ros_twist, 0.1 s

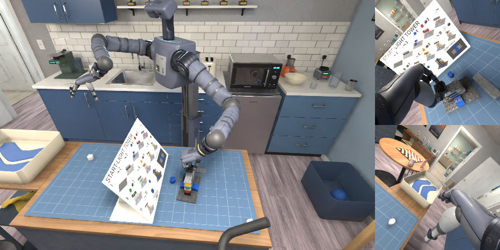R 589 -2 371, 19 -11 -98, 85 -49 21, 96, tips 15 -12 123, 21 106 124, 4 106 125, -13 107 122, -28 104 102. L 322 575 165, 0 0 -100, -66 75 0, 14, tips 15 -27 124, 16 -67 125, 7 -45 63, -10 -42 56, -22 -41 51. Base. Camera 678 1050 819, -48 -66 -57, -81 59 -1

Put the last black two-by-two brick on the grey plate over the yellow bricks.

right_twist: {linear: {x: 0.000, y: 0.000, z: 0.000}, angular: {x: 0.00, y: 0.00, z: 0.00}}
right_gripper: {position: 0.096}
right_thumb: {thumb_x: 0.000, thumb_y: 0.000, thumb_z: 0.000}
right_index: {index_x: 0.000, index_y: 0.000, index_z: 0.000}
right_middle: {middle_x: 0.000, middle_y: 0.000, middle_z: 0.000}
right_ring: {ring_x: 0.000, ring_y: 0.000, ring_z: 0.000}
right_little: {little_x: 0.000, little_y: 0.000, little_z: 0.000}
left_twist: {linear: {x: 0.005, y: -0.009, z: -0.031}, angular: {x: 0.00, y: 0.00, z: 0.08}}
left_gripper: {position: 0.000}
left_thumb: {thumb_x: 0.000, thumb_y: 0.000, thumb_z: 0.000}
left_index: {index_x: 0.000, index_y: 0.000, index_z: 0.000}
left_middle: {middle_x: 0.000, middle_y: 0.000, middle_z: 0.000}
left_ring: {ring_x: 0.000, ring_y: 0.000, ring_z: 0.000}
left_little: {little_x: 0.000, little_y: 0.000, little_z: 0.000}
cmd_vel: {linear: {x: 0.000, y: 0.000}, angular: {z: 0.00}}
